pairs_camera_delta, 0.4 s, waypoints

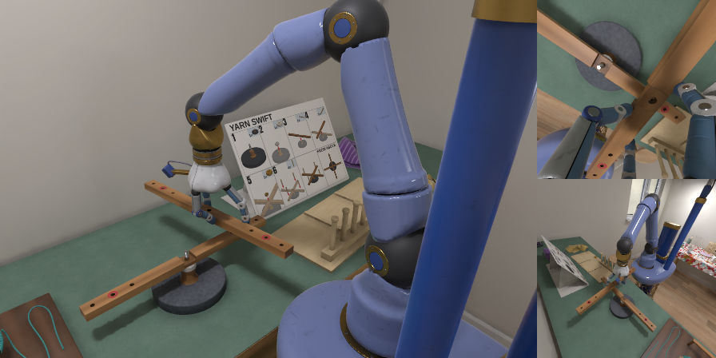R -126 93 869, -1 89 46, 65 -34 68, 82, tips 0 2 141, 59 40 146, -61 43 146. Base. Camera 1471, 1 -88 -47

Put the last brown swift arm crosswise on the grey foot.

position x=-41 y=+36 z=-57 rotation rx=+0.0 ry=+7.0 rz=+3.8 grip=-15 thumb thumb_x=+0 thumb_y=+21 thumb_z=-17 index index_x=-10 index_y=-19 index_z=+2 middle middle_x=+6 middle_y=-16 middle_z=+3 | base forward=+0 left=+0 turn_left=+0.0
